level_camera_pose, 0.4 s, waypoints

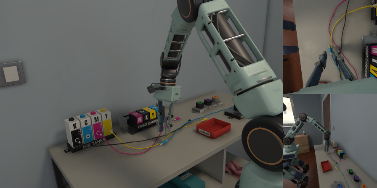R 70 424 859, -12 98 -13, -74 0 67, 26. Base. Camera 496, -2 30 95, 100 6 0
R517606465488598487426500567026 B500500500

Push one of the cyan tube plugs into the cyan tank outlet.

R518606465488598487425500566026
